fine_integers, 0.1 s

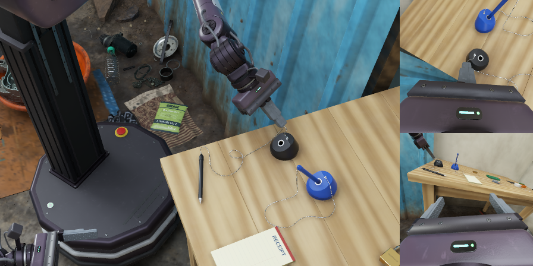R 444 -396 39, 74 67 -7, 65 -68 34, 110. L 601 120 57, 70 4 -72, -19 -95 -23, 0. Camera 1032 -713 1223, -39 47 -79, 81 58 -5
44384,-39578,3876,-18129,-11032,-19411,11000,60061,12011,5683,-27538,3931,-11081,0

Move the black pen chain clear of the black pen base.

44390,-39596,3852,-18132,-11046,-19417,11000,61006,13050,5417,-27683,6583,-11531,2500
